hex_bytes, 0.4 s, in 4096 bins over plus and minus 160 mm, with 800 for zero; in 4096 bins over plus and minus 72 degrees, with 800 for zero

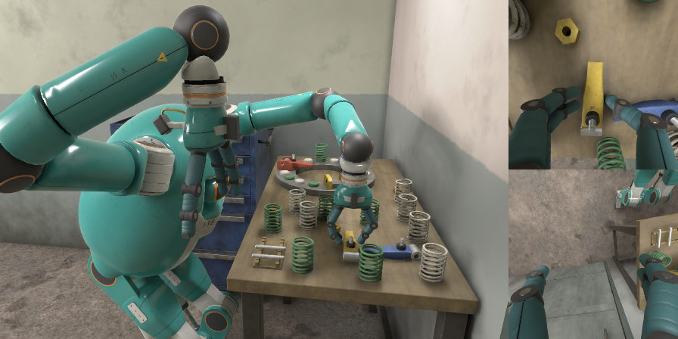R -68 218 504, 0 100 0, 30 0 95, 126, tips 0 -75 146, 12 74 147, -12 74 147. L 232 457 830, 0 100 0, 98 0 -20, 36, tips 0 27 145, 12 -27 146, -12 -27 146. Base. Camera 1287, -1 31 95, 100 2 0

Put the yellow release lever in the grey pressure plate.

8008008008008008000008008008008008008008008008007FE7FF859800800800B3480082480D8007F180B8007EE80D800800800
